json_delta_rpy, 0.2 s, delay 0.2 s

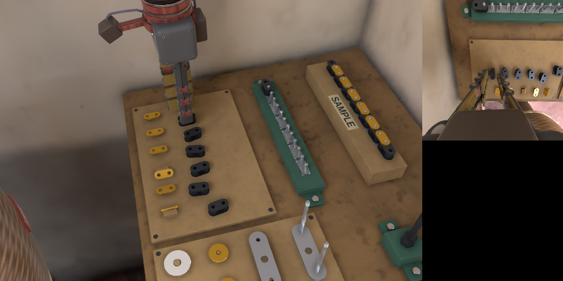R 490 12 807, 0 0 -100, -38 -92 0, 23. Base. Camera 249 -407 1281, 37 53 -76, 78 -62 -6

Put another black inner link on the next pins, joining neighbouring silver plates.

{"arm": {"position": {"x": -0.1, "y": -0.1, "z": -5.7}, "rotation": {"roll": 0.0, "pitch": 0.0, "yaw": 0.2}}}
